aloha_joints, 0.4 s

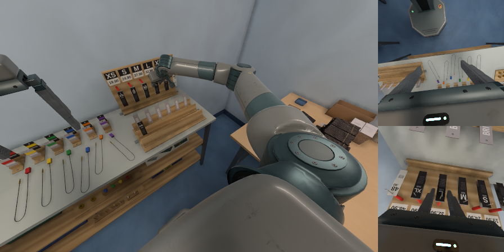R joints 78 45 -78 87 -132 60 -130, 852 -324 178, 71 0 -71, 0 100 0, 39. L joints 117 35 -87 116 -62 96 -97, 473 131 373, 0 0 -100, 0 100 0, 128. Torso joints 705. Base. Camera 119 -47 619, 53 -39 -75, -60 -80 0
[2.040, 0.610, -1.520, 2.024, -1.085, 1.682, -1.689, 1.00, 1.365, 0.785, -1.369, 1.525, -2.295, 1.051, -2.273, 0.31, 0.705, 0.000, 0.000, 0.000]

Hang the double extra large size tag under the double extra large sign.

[2.040, 0.610, -1.520, 2.025, -1.084, 1.682, -1.688, 1.00, 1.348, 0.862, -1.366, 1.696, -2.331, 1.107, -2.188, 0.35, 0.705, 0.000, 0.000, 0.000]
